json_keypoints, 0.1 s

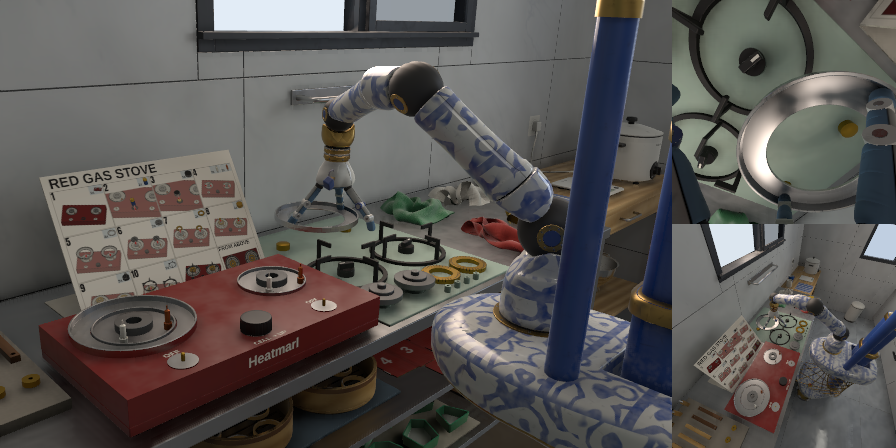R 591 -5 102, 1 2 -100, 100 8 1, 142, tips 0 -109 127, 85 52 138, -90 53 135. Base. Camera -425 1045 576, 66 -69 -31, -71 -70 4
{"arm": {"points": [589.5, -7.4, 221.9, 510.0, -11.6, 100.9, 671.6, 0.7, 102.9], "thumb": [0.0, -109.2, 127.3], "index": [85.2, 52.5, 137.9], "middle": [-89.6, 52.8, 134.9]}, "base": [0.0, 0.0, 0.000]}

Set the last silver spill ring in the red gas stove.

{"arm": {"points": [562.1, 39.9, 232.8, 484.4, 22.5, 111.8, 641.8, 61.2, 113.7], "thumb": [0.0, -108.9, 127.5], "index": [109.2, 52.5, 111.9], "middle": [-109.6, 53.7, 111.4]}, "base": [0.0, 0.1, 0.000]}
